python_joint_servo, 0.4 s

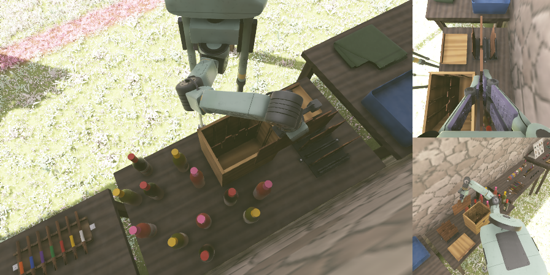R joints 13 118 -64 65 -49 107 -50, 639 301 1198, -24 37 -90, 83 56 1, 3. Torso joints 613. Base. Camera 960 98 1860, -38 -10 -92, -12 99 -6
arm.servo_j([0.230, 2.055, -1.120, 1.134, -0.847, 1.874, -0.876])
arm.gripper.move(0.003)
torso.move(0.613)
base.move(0.000, 0.000, 0.000)

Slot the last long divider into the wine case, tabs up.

arm.servo_j([0.509, 1.978, -0.985, 1.364, -0.773, 1.913, -0.867])
arm.gripper.move(0.000)
